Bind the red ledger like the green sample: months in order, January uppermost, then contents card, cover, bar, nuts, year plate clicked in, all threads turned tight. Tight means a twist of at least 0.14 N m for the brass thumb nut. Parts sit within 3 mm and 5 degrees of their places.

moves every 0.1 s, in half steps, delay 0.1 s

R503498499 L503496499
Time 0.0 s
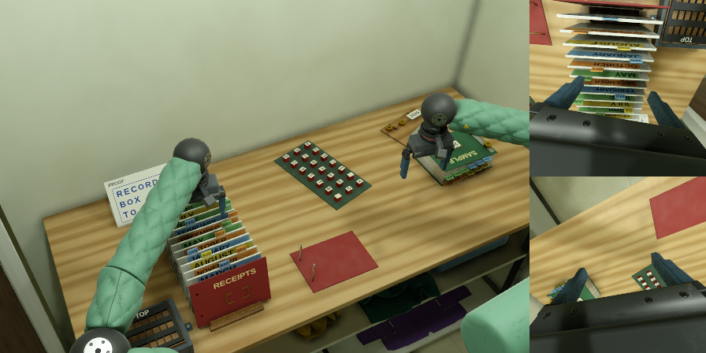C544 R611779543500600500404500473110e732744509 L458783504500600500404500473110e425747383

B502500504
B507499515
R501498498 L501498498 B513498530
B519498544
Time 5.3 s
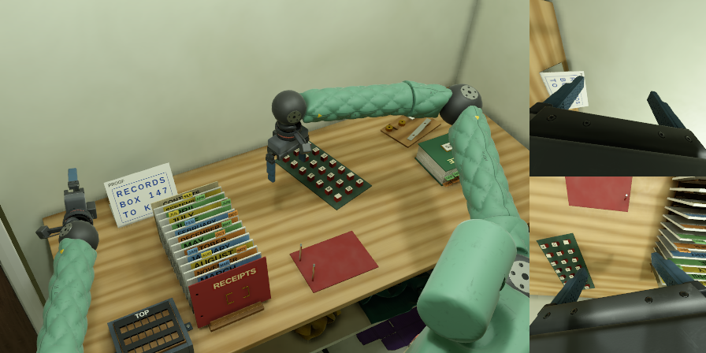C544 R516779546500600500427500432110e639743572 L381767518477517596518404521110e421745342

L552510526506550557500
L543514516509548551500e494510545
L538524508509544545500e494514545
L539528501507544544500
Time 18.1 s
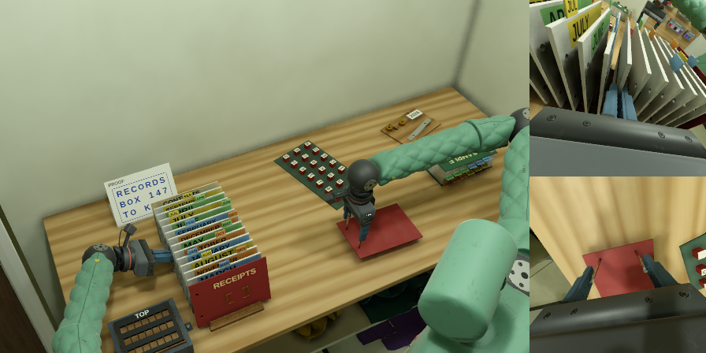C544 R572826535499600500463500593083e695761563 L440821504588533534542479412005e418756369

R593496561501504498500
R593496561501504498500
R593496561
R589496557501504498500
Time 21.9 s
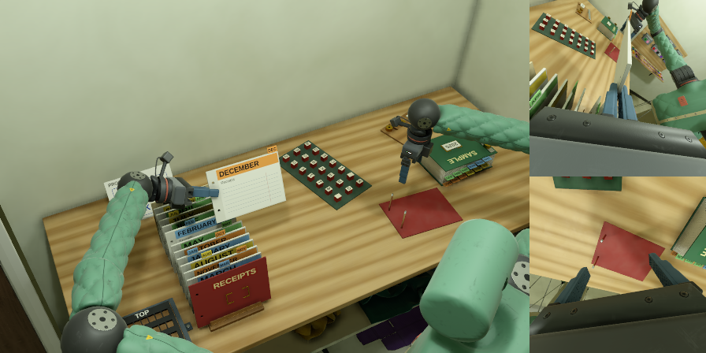C544 R612802571499600499566501575102e732770539 L475776522591533525539451422005e428727386

R515458526500558500500 L606518528477500492500e521498574
R514458523500558500500 L605520525478500491500e521502572
R516456524501560498500 L608524527478500491500e525504580
R514458523503558499500 L602526526478500491500e526510581
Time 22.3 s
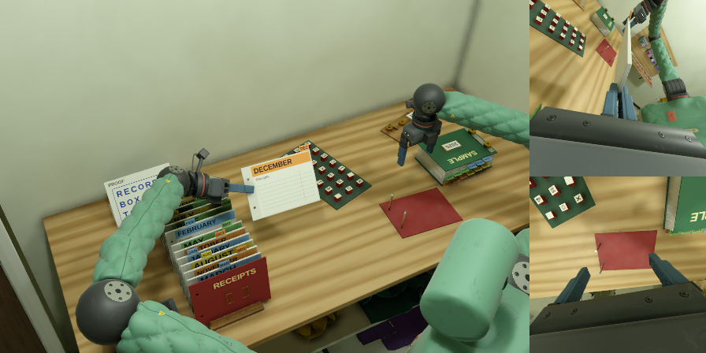C544 R615793577500600499591500541102e732769540 L498781529593531519535436432005e433725399

R514458523502558501500 L604530527478500491500e528514583
R515460521500554500500 L602532526478500491500e529518584
R513466516500542500500 L604530527477500492500
R507476509500530500500 L604534527477500492500
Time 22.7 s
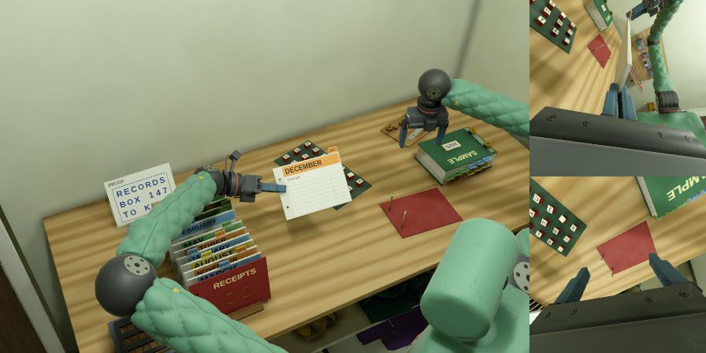C544 R618785582500600500600500501102e732768540 L520788535595528514531423444005e439726415

R503486503500516500500 L602534526480500491500e538530586
L602534526478500491500e543530588
L602534526478500491500e546532587
R500496496 L602534526478500491500
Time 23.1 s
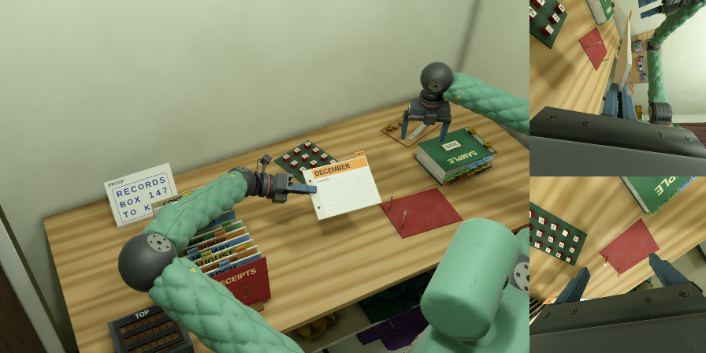C544 R619784583500600500600500490102e731768541 L542796541596525509526413458005e447730431

L602534526480500491500
L601534528480500491500e555542586
L601534528478500491500
L604534527478500491500
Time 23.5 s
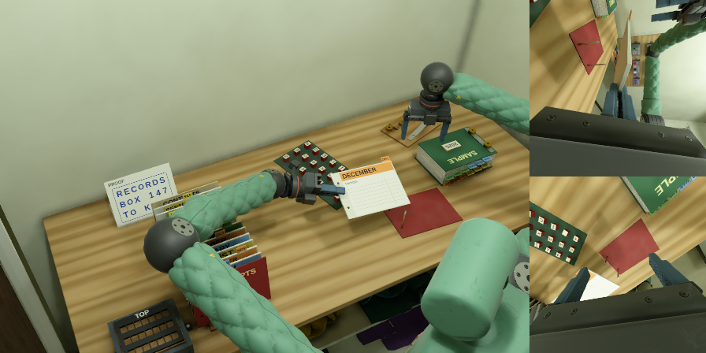C544 R619784583500600500600500491102e731768541 L564804548598520505521406473005e458737447

L599532527480500491500e563548577
L601532528477500492500
L606532528477500492500
L600530525480500491500
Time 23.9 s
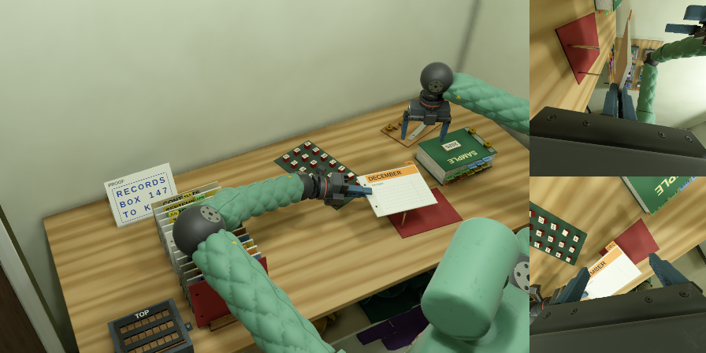C544 R619784583500600500600500491102e731768541 L586812554599515501515402489005e470745461

L582524522482500492500e564550558
L565520517485500494500e557538546
L542510509491498496500
L529506504494500498500
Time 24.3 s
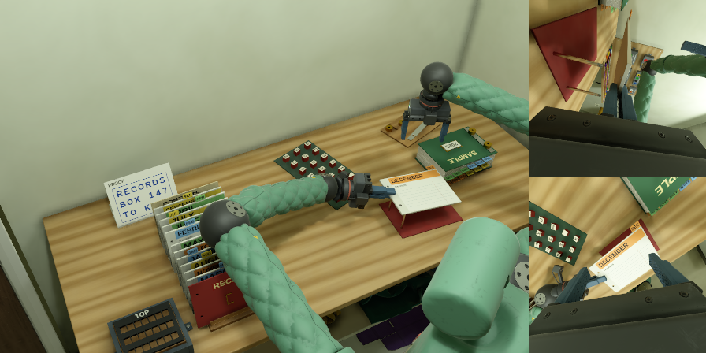C544 R619784583500600500600500491102e731768541 L602818559599511500511401501005e480752470

L513500501
L509500499499500497500
hold
hold
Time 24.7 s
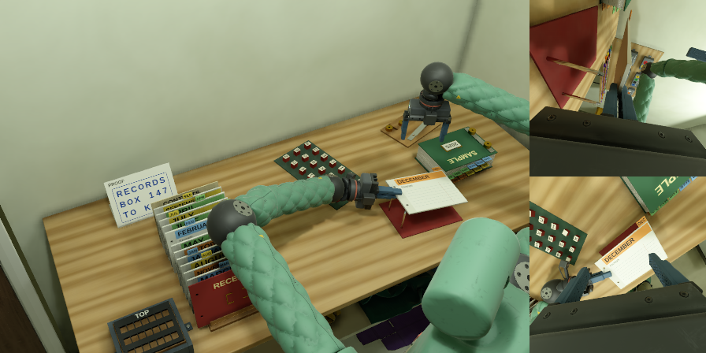C544 R619784583500600500600500491102e731768541 L605819560600510500510401504005e482754471

hold
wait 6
L498496495
hold
L497496497
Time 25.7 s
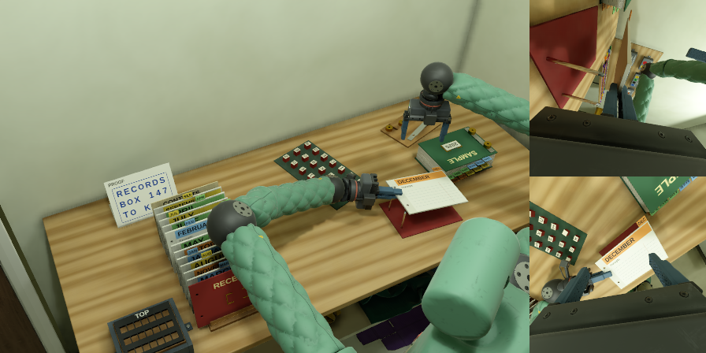C544 R619784583500600500600500491102e731768541 L605819560600510500510401504005e481754470

hold
hold
L502504496
L502512496
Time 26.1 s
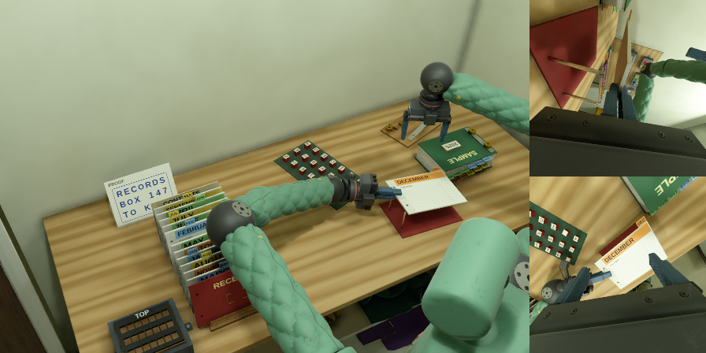C544 R619784583500600500600500491102e731768541 L605819560600510500510401504005e481754471

L499518497
L499516497
L499514497
L499512497
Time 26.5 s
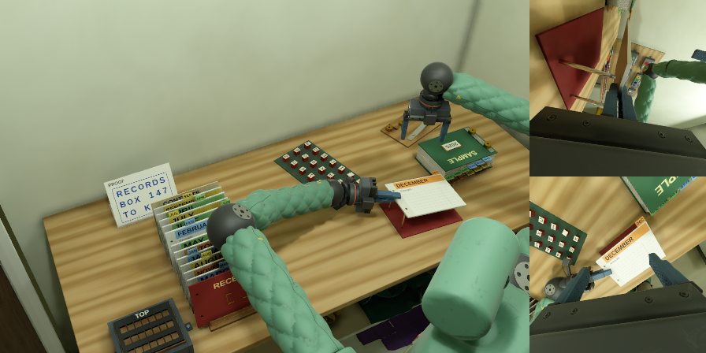C544 R619784583500600500600500491102e731768541 L605823560600510500510401504005e481757471

L501510498e515514511
L503510499e519510512
L503508499e515516511
L501510498e511522509
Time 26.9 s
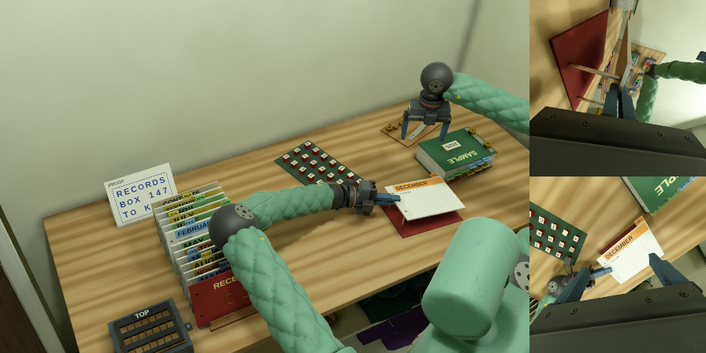C544 R619784583500600500600500491102e731768541 L605826560600510500510401503005e482758472

Le509522508
L500500496
hold
hold
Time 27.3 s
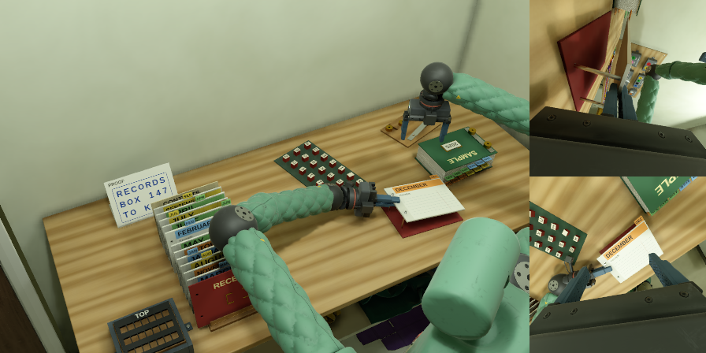C544 R619784583500600500600500491102e731768541 L605828560600510500510401504005e482760472

L499508497498500504500
L499522497496500509500
L499528497495500511500
L499526497497500512540
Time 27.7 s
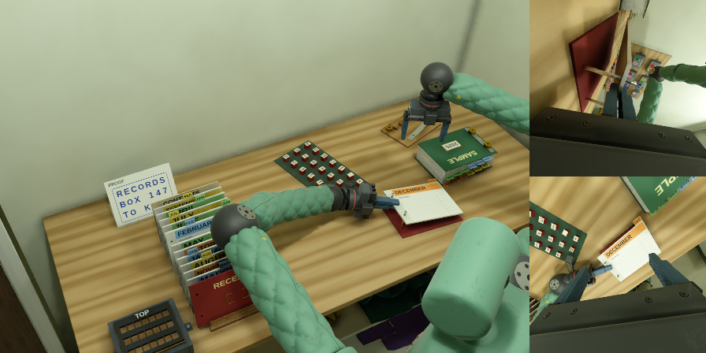C544 R619784583500600500600500491102e731768541 L605832560599515499515401506005e484758473

L499514497499500508540
L499502497499500502540
L500496496500500500521
hold
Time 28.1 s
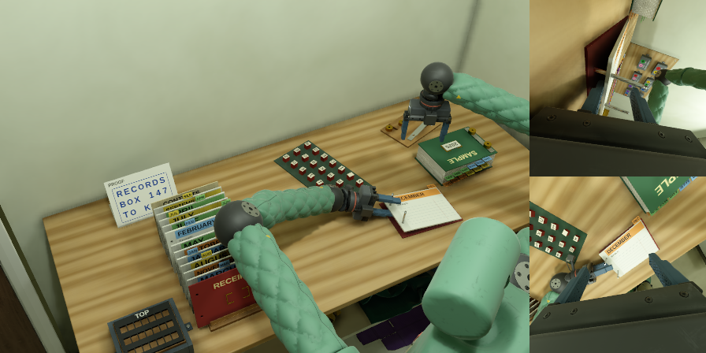C544 R619784583500600500600500491102e731768541 L605834560598519499519402507056e485757473

L499496497
hold
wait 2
L479496489
L456492481500500500460e479496487
